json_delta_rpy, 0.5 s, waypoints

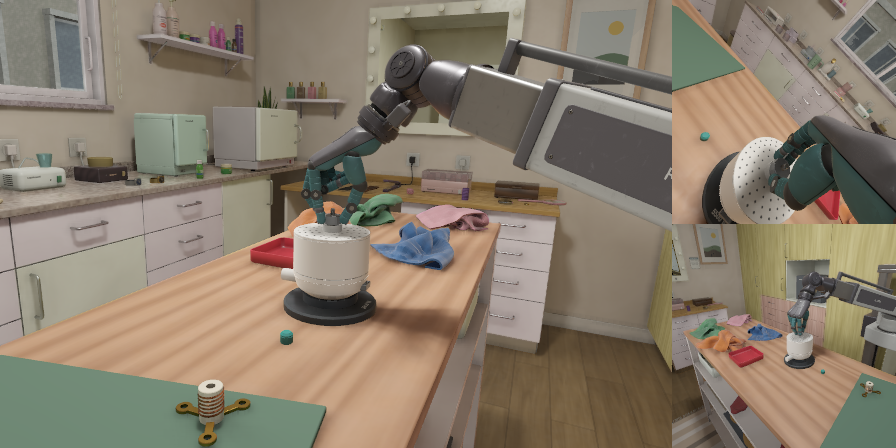R 641 -187 148, 0 -2 -100, 97 22 -1, 19, tips 16 30 121, 24 63 123, 6 65 122, -8 28 64, -17 31 56. Base. Camera 368 434 284, 39 -90 -22, -92 -40 3

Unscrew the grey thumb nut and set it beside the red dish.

{"arm": {"position": {"x": 1.7, "y": -1.9, "z": -0.9}, "rotation": {"roll": 0.3, "pitch": -0.2, "yaw": 21.8}, "grip": 0.25, "thumb": {"thumb_x": -0.4, "thumb_y": -2.7, "thumb_z": -0.1}, "index": {"index_x": 0.1, "index_y": 3.6, "index_z": 0.1}, "middle": {"middle_x": -0.1, "middle_y": 3.8, "middle_z": 0.0}, "ring": {"ring_x": 0.1, "ring_y": 0.0, "ring_z": 0.1}, "little": {"little_x": 0.6, "little_y": -0.2, "little_z": 1.5}}}
